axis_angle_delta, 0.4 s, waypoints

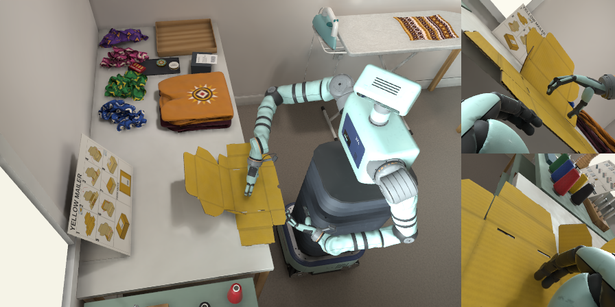R 481 -3 33, 0 1 -100, 49 87 1, 63, tips 13 1 104, 18 77 105, 4 77 105. L 302 116 -5, 11 -99 10, -99 -10 1, 63, tips 13 -1 104, 18 -77 105, 3 -77 105. Base. Camera 754 755 1368, -13 -57 -81, -99 16 4

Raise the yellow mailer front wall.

right position: 0.9 -0.9 -0.4; rotation: 0.04 -0.02 1.00 21.8; gripper: 6.4; thumb: 0.0 0.0 0.0; index: 0.0 0.0 0.0; middle: 0.0 0.0 0.0
left position: 3.0 -6.4 -1.5; rotation: -0.99 0.13 -0.02 4.2; gripper: 6.3; thumb: 0.0 0.0 0.0; index: 0.0 0.0 0.0
base: 0.0 0.0 0.0
